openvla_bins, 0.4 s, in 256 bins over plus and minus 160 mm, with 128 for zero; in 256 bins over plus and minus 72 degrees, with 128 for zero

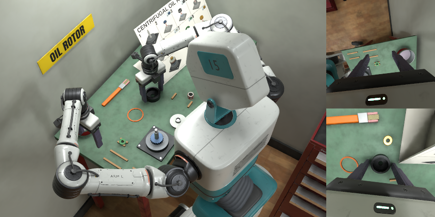R -47 -68 1756, 3 57 82, 76 -55 35, 85. L -276 111 1480, 4 57 82, -79 -48 37, 86. Base. Camera 2276, -4 -57 -82

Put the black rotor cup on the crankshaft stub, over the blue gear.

128 128 128 128 128 128 90 128 128 128 128 128 128 171 128 128 128
